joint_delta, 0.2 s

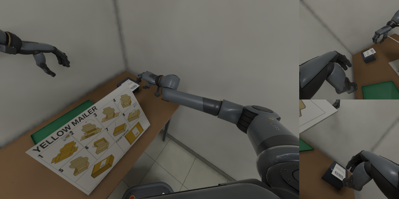R joints 45 47 -62 92 29 -11 36, 683 -26 897, 39 39 -83, 60 58 55, 29, tips 17 24 123, 26 70 125, 6 69 124, -13 40 67. L joints 117 96 -123 90 -45 43 146, 598 328 1097, 7 -5 -100, -87 49 -9, 52, tips 17 -12 124, 27 -81 125, 6 -81 125, -16 -81 121. Torso joints 626. Base. Head -7 49. Camera 127 -9 1378, 66 -8 -75, -12 -99 0

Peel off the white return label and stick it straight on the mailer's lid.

R395410583422416607450501t500500500i500500500m500500500r500500501 L500501500500500500499501t500500500i500500500m500500500r500500500 B500500500
